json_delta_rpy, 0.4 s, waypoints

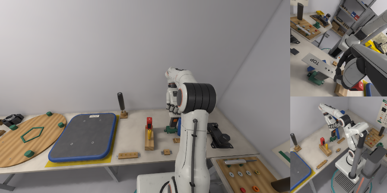R 526 -108 1009, -1 1 -100, -100 0 1, 0, tips 24 54 154, 27 78 156, 9 63 93, -14 59 83, -31 58 76. Base. Camera 28 150 1566, 78 -5 -62, -7 -100 0

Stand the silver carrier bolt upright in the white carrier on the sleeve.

{"arm": {"position": {"x": 1.2, "y": -2.2, "z": -1.3}, "rotation": {"roll": -0.8, "pitch": -0.6, "yaw": -0.2}, "thumb": {"thumb_x": 0.4, "thumb_y": 2.6, "thumb_z": -1.0}, "index": {"index_x": -0.2, "index_y": -2.1, "index_z": -0.8}, "middle": {"middle_x": 0.0, "middle_y": -0.4, "middle_z": 0.6}, "ring": {"ring_x": -0.3, "ring_y": 0.5, "ring_z": -0.3}, "little": {"little_x": 0.7, "little_y": -0.1, "little_z": 0.0}}, "base": {"forward": -0.2, "left": 0.1, "turn_left": 0.0}}
